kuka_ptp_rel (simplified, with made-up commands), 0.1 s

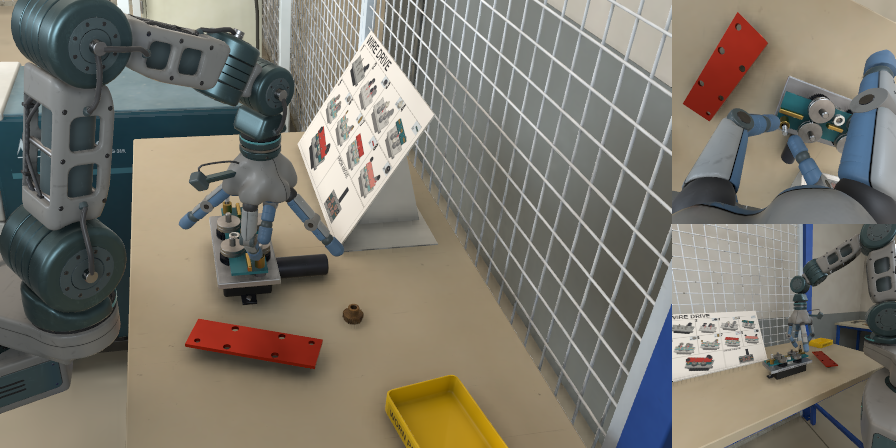R joints 51 -63 3 120 0 57 -32, 468 -59 112, 0 0 -100, 71 70 0, 22, tips 0 -21 158, 121 0 141, 0 21 158, -122 0 140. Torso joints 576. Base. Camera 24 -908 773, 48 69 -54, 84 -54 6

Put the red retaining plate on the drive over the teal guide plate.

PTP_REL {A1 2.49, A2 -2.96, A3 0.77, A4 -2.09, A5 -0.05, A6 1.30, A7 0.52}
GRIP(22.2)
